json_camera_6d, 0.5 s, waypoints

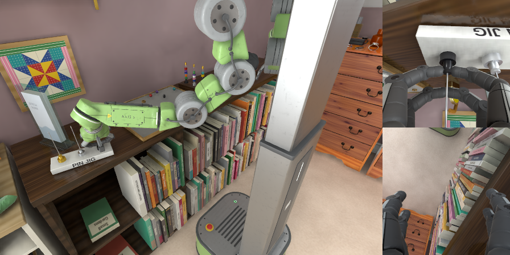R 481 -301 1271, 3 83 55, -93 -18 32, 126, tips 18 -74 147, 18 74 147, -18 74 147, -18 -74 147. L -377 50 841, -28 37 89, -87 29 -40, 8, tips 18 13 131, 18 -11 131, -18 -6 129, -18 5 130. Base. Camera 549, -3 -83 -55
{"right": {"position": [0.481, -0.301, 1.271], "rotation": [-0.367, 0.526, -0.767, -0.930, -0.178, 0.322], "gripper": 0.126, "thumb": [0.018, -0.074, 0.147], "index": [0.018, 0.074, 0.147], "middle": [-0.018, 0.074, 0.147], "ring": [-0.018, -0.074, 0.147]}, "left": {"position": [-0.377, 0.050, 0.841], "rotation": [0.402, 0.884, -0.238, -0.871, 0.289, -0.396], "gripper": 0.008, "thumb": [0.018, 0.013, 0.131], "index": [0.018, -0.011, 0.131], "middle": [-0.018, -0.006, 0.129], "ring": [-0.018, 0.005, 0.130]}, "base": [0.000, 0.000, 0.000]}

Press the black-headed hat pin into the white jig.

{"right": {"position": [0.483, -0.301, 1.271], "rotation": [-0.367, 0.525, -0.768, -0.930, -0.179, 0.322], "gripper": 0.126, "thumb": [0.018, -0.074, 0.147], "index": [0.018, 0.074, 0.147], "middle": [-0.018, 0.074, 0.147], "ring": [-0.018, -0.074, 0.147]}, "left": {"position": [-0.375, 0.064, 0.851], "rotation": [0.402, 0.884, -0.239, -0.871, 0.289, -0.397], "gripper": 0.000, "thumb": [0.018, -0.008, 0.115], "index": [0.018, 0.020, 0.105], "middle": [-0.018, 0.020, 0.106], "ring": [-0.018, -0.022, 0.105]}, "base": [0.000, 0.000, 0.000]}
